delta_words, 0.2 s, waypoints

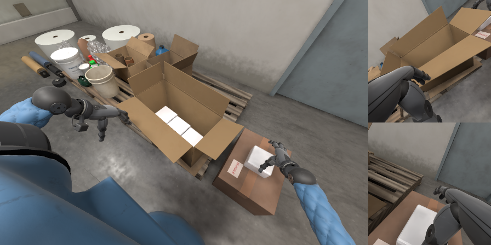R 407 650 247, -22 94 25, 60 -8 80, 96, tips 17 -37 107, 32 130 106, 6 131 107, -21 131 104. L -278 451 287, -10 99 -14, -58 -17 -80, 96, tips 17 13 122, 29 -106 123, 6 -107 125, -18 -107 121. Camera 990, 0 82 58, 100 0 0

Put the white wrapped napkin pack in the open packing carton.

R right 2 down 9 away 2t500499499i500500500m500500500r500500500 L right 0
